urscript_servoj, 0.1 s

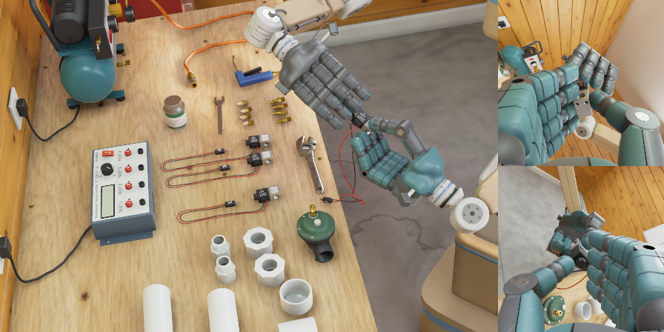R joints 27 46 81 -70 91 147, 551 -263 1208, 11 90 -41, 63 25 73, 18, tips 0 -24 180, 43 21 184, 14 21 184, -14 21 184, -43 21 184. L joints 47 -9 25 118 -84 49, 564 -193 1171, -3 -90 43, -24 42 87, 12, tips 0 24 179, 43 -14 183, 14 -14 183, -14 -14 183, -43 -14 183. Torso joints 689. Camera 1690 513 2359, -52 -51 -69, -61 78 -11
servoj([0.4711, 0.8098, 1.4104, -1.2261, 1.5804, 2.5714]) # right
rq_move(225) # right
set_thumb([0.000, -0.024, 0.180]) # right
set_index([0.043, 0.021, 0.184]) # right
set_middle([0.014, 0.021, 0.184]) # right
set_ring([-0.014, 0.021, 0.184]) # right
set_little([-0.043, 0.021, 0.184]) # right
servoj([0.8155, -0.1582, 0.4449, 2.0645, -1.4733, 0.8537]) # left
rq_move(235) # left
set_thumb([0.000, 0.024, 0.179]) # left
set_index([0.043, -0.014, 0.183]) # left
set_middle([0.014, -0.014, 0.183]) # left
set_ring([-0.014, -0.014, 0.183]) # left
set_little([-0.043, -0.014, 0.183]) # left
set_torso([0.689])

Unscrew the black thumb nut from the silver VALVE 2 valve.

servoj([0.4590, 0.8176, 1.4438, -1.2395, 1.5565, 2.8586]) # right
rq_move(226) # right
servoj([0.8163, -0.1582, 0.4436, 2.0657, -1.4729, 0.8533]) # left
rq_move(255) # left
set_thumb([0.000, 0.001, 0.171]) # left
set_index([0.043, -0.003, 0.179]) # left
set_middle([0.014, -0.002, 0.178]) # left
set_ring([-0.014, 0.001, 0.176]) # left
set_little([-0.043, -0.004, 0.179]) # left
